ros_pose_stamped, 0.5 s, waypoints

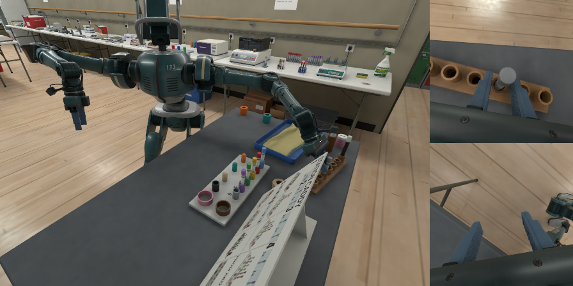R 427 -243 913, 18 0 -98, -92 -35 -17, 60. L 448 744 802, 40 50 -77, 77 -63 -1, 27. Base. Camera 1140 371 1333, -83 -8 -55, -10 99 1
right_pose: {position: {x: 0.4275, y: -0.2431, z: 0.9134}, orientation: {x: -0.818, y: 0.568, z: -0.072, w: 0.052}}
right_gripper: {position: 0.0601}
left_pose: {position: {x: 0.4476, y: 0.7442, z: 0.8022}, orientation: {x: -0.850, y: -0.401, z: -0.307, w: 0.152}}
left_gripper: {position: 0.0272}
base: {forward: 0.0000, left: 0.0000, turn_left: 0.000}

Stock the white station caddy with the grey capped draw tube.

left_gripper: {position: 0.0212}
